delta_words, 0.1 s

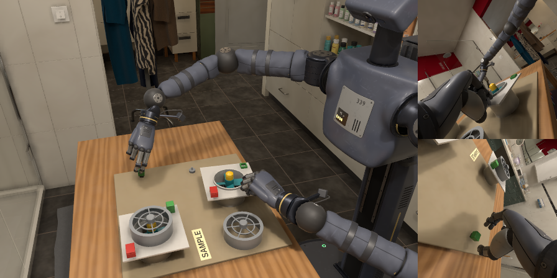R -242 693 982, -37 93 -3, 4 -1 -100, 48, tips 15 16 124, 24 78 125, 7 78 125, -10 40 66, -21 39 59. L 104 666 815, -51 64 57, 43 77 -48, 0, tips 21 -44 80, 18 -45 124, 6 -44 74, -10 -40 66, -22 -39 60. Base. Camera 757, -1 52 85, 100 2 0

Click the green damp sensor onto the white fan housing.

R right 1 down 5 away 1 tipaway 0 close 6t500506500i500495500m500496500r500500500l501500500 Lt500499500i499499501m500500501r500500499l500500500 B500500500
